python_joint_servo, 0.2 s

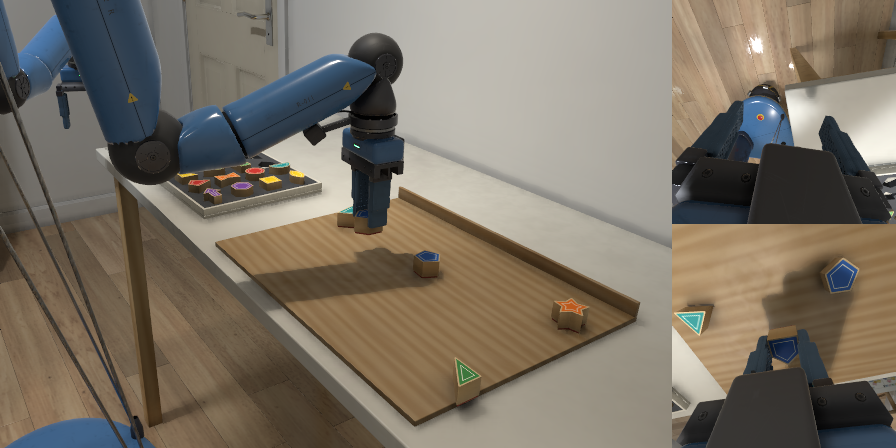R joints 22 5 108 0 -113 -8, 426 -358 82, 0 -1 -100, -25 -97 1, 33. L joints 40 2 109 0 -111 20, 355 447 68, 0 0 -100, 87 -50 0, 94. Torso joints 710. Base. Camera -227 -974 462, 63 66 -41, 73 -68 2
right.servo_j([0.387, 0.082, 1.891, -0.008, -1.971, -0.133])
right.gripper.move(0.033)
left.servo_j([0.699, 0.035, 1.902, 0.000, -1.936, 0.352])
left.gripper.move(0.094)
torso.move(0.710)
base.move(0.000, 0.000, 0.000)

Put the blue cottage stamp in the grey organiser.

right.servo_j([0.205, 0.085, 1.887, 0.005, -1.974, 0.281])
right.gripper.move(0.031)
left.servo_j([0.700, 0.035, 1.901, 0.001, -1.936, 0.352])
